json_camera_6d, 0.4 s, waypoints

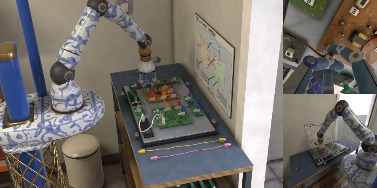R 33 -48 2102, 7 87 49, 20 47 -86, 11, tips 0 18 121, 12 1 148, -11 1 148. Base. Camera 1053, -6 -87 -49
{"arm": {"position": [0.033, -0.048, 2.102], "rotation": [0.977, -0.157, 0.143, 0.201, 0.472, -0.858], "gripper": 0.011, "thumb": [0.000, 0.018, 0.121], "index": [0.012, 0.001, 0.148], "middle": [-0.011, 0.001, 0.148]}, "base": [0.000, 0.000, 0.000]}

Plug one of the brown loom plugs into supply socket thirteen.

{"arm": {"position": [0.032, -0.042, 2.104], "rotation": [0.981, -0.173, 0.091, 0.164, 0.476, -0.864], "gripper": 0.001, "thumb": [0.000, 0.017, 0.122], "index": [-0.001, 0.001, 0.143], "middle": [0.002, 0.001, 0.143]}, "base": [0.000, 0.000, 0.000]}
